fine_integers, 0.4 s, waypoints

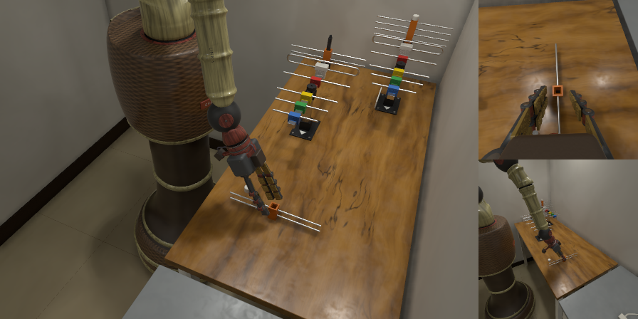R 569 -102 57, 44 16 -88, 34 -94 0, 50. Base. Camera 1010 -637 851, -53 51 -68, 69 72 0
56913,-10238,5748,-29284,-5107,-7322,5012,0,0,0

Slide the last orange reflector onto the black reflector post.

58016,-9752,3627,-29206,-5118,-7371,4112,4,59,-1
